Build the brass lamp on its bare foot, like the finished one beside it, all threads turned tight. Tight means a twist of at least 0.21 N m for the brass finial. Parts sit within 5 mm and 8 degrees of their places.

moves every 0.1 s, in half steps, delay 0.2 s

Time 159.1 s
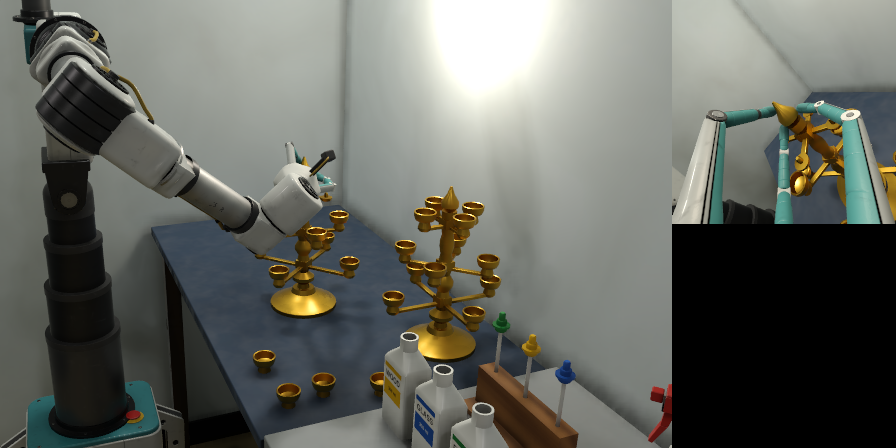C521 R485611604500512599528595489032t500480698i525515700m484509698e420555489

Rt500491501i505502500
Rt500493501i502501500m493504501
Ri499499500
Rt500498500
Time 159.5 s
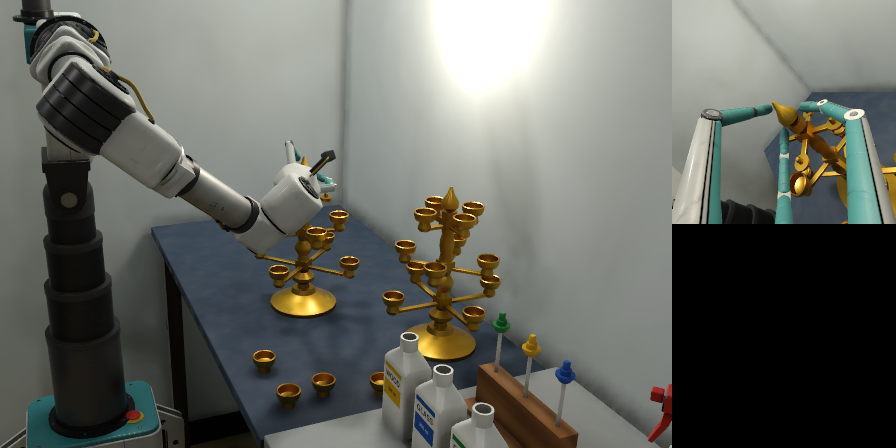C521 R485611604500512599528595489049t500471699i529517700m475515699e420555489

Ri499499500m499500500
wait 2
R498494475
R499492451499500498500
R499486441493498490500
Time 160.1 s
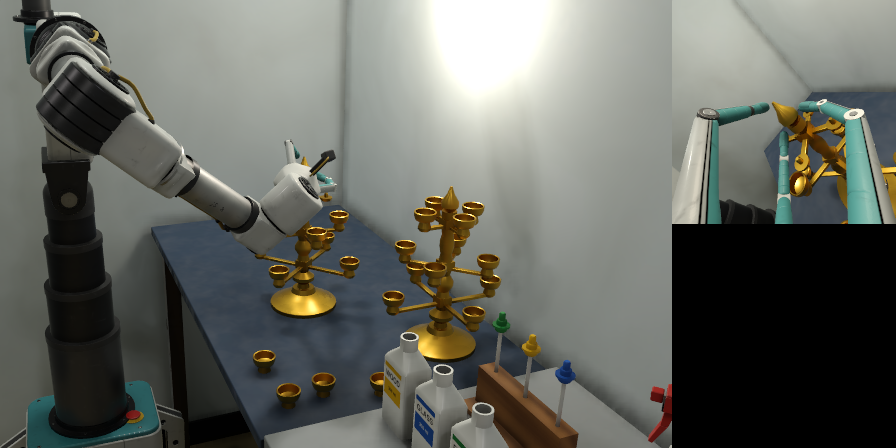C521 R485611604500512599528595489052t500468699i528516700m472516699e420555489

R498482449486496478500t500502500i497499500m502499500
R496476472476492463500t500504500i495498500m504498500
R497474488466490451500t500504500i496498500m504498500
R497472502460484442500t500503499i495497499m505497499
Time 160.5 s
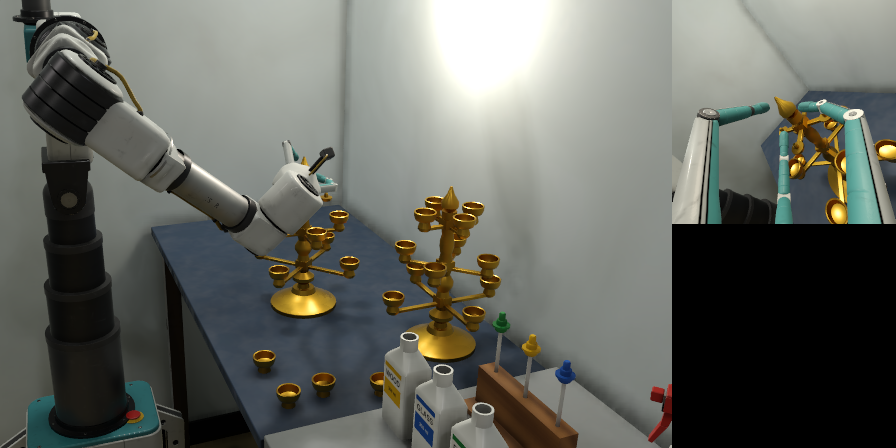C521 R485609595500516599534593485049t500469699i527516700m473516699e417551488

R497470507458480439500t500501500i500499500m501499500
R499470510455476439500t500504500i495497499m504497499
R499472510456472440500t500500501i501501501m499501501
R499472513456468443500
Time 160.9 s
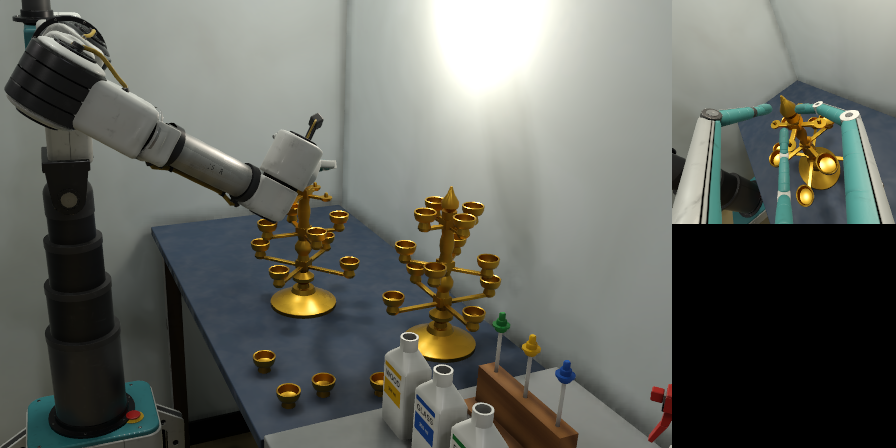C521 R485607595499537593562573472040t500473699i523513699m477513699e412547486

R499472513457466445500
R500472514456462447500i501500500m499500500
R499474517456458447500
R500476519456456450500
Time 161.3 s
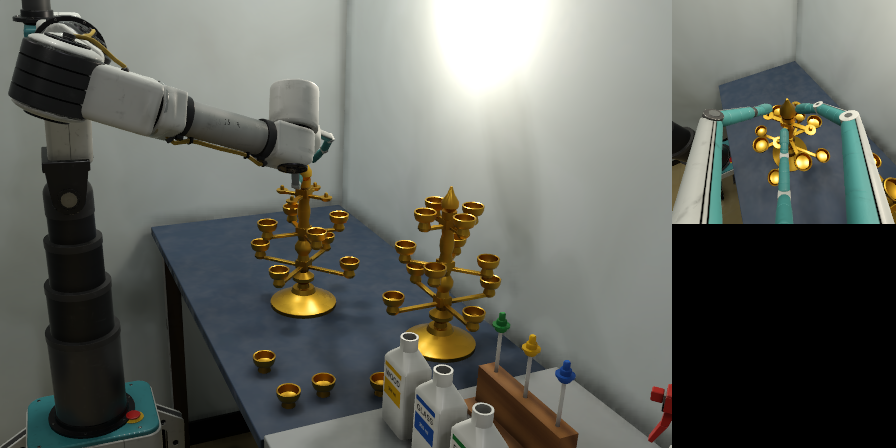C521 R485604596499558581585543470041t500473700i523514700m477514700e413545487

R500478519455454453500
R501478521455452457500
R501478521455448460500
R503480522455446465500e594548546
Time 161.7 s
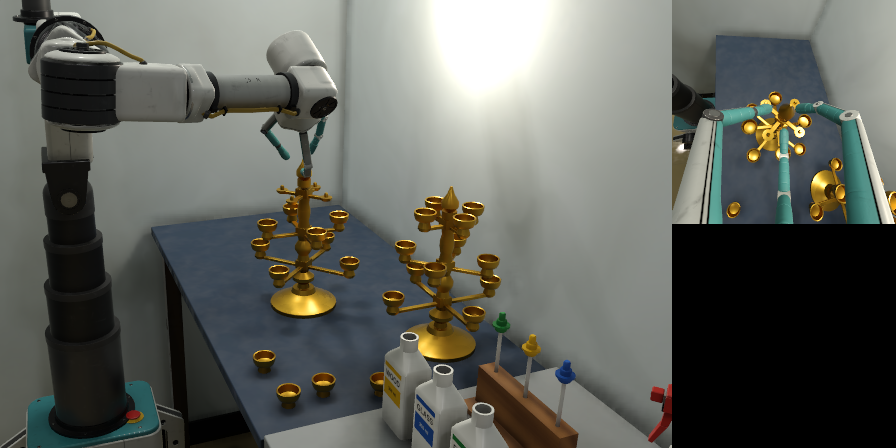C521 R485602598499576565598512486041t500473700i523513700m477513700e420549489

R503480522457444466500e598542558
R502482525456442469500e601534568
R500484526454440473500
R501486528454440477500
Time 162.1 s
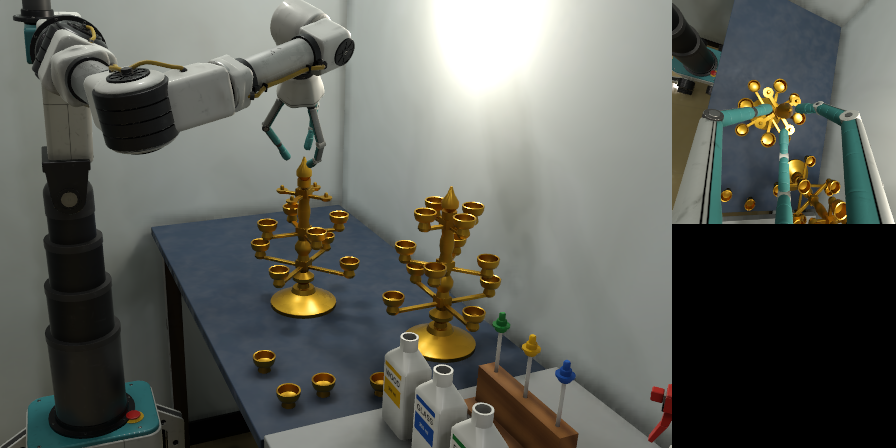C521 R486600600499589545598493516041t500473700i523513700m476513700e434557496

R500488529455438482500
R500490529455438486500e591502591
R498494530456438488500e580480589
R499500524463448491500e557470565
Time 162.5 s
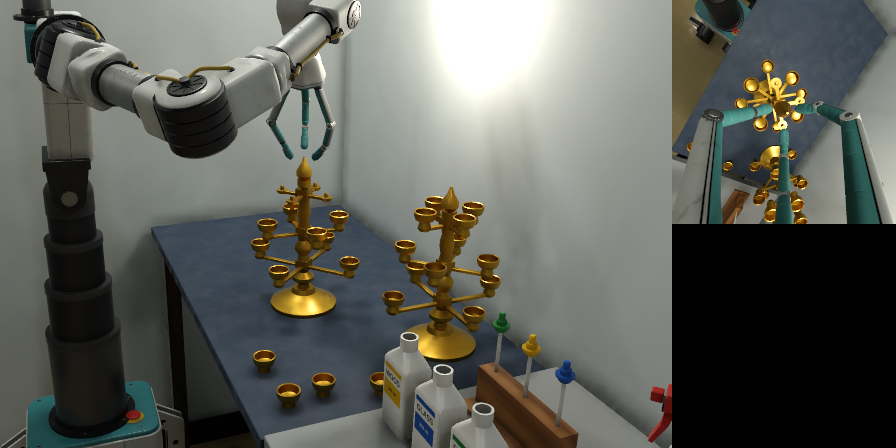C521 R486599602499598522586489549041t500473700i523513700m476513700e452561510

R499510520471460495500e538466547
R498530511482476498500e516482521
R496546505
R497556502
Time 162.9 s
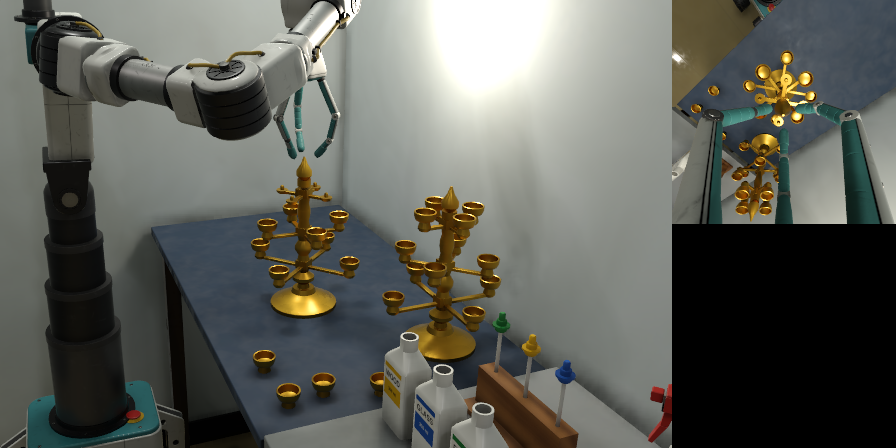C521 R487600605500600502569498572041t500473700i523513700m476513700e463558522

R497556499
R496540501
hold
hold
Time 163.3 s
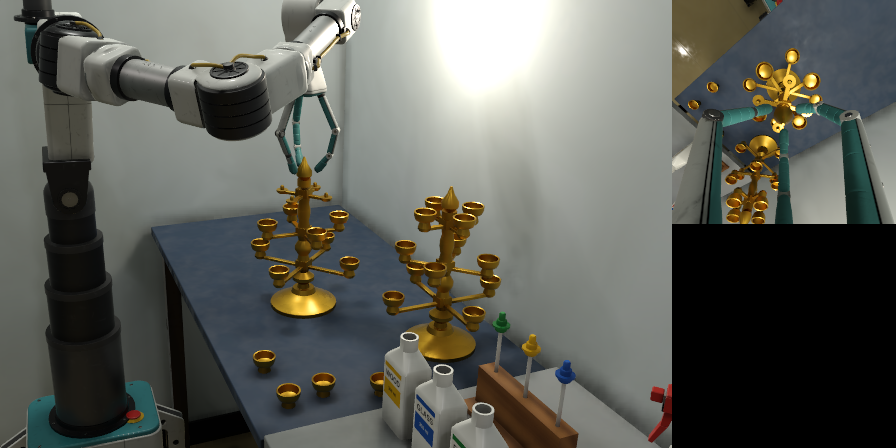C521 R487609604500600500567500575041t500473700i523513700m476513700e463558523

R497500502
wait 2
Rt500505500i495497500m504498500
R498498501
Rt500505500i495497500m504498500
